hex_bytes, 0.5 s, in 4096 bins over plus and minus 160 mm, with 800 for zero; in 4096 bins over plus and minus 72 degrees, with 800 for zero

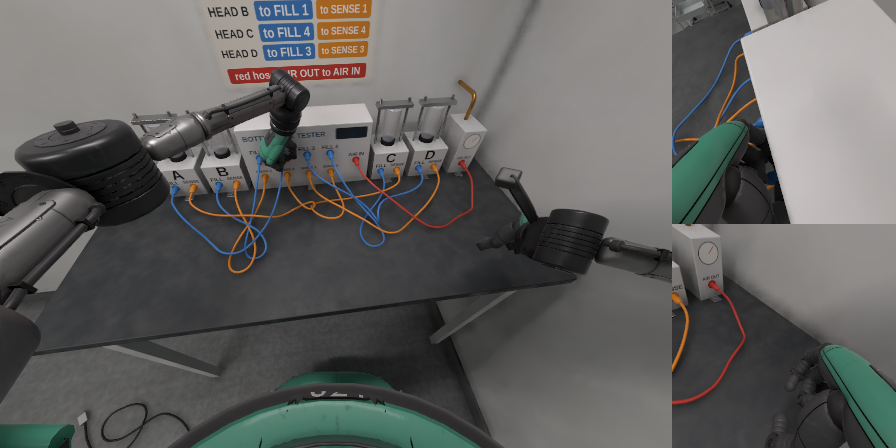R 325 402 285, -19 93 33, 87 0 49, 13, tips 17 27 107, 17 67 108, 6 43 75, -10 40 66, -21 39 59. L -140 399 546, 26 91 33, 91 -34 22, 0, tips 15 -37 104, 18 -58 108, 7 -45 62, -10 -43 56, -22 -42 51. Base. Head 0 47. Camera 1352, 0 78 63, 100 0 0

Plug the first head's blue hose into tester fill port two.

800800800800800800DC380080080080080080080080080080080080080080080087482E828800800800FFF800800800800800800800800800800800800800800800800800800800800
